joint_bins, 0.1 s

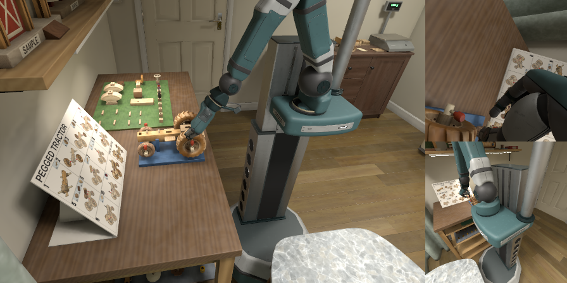R joints 86 17 138 -15 -66, 63 -449 1010, -53 -36 -77, 77 -59 -26, 9, tips 15 30 124, 15 65 125, 6 43 74. Torso joints 716. Base. Camera 855 -536 1560, -79 17 -59, 18 98 4

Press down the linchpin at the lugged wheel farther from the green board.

126 129 130 124 103 23 128 128 128 128 128 128 128 128 128 128 128 128 128
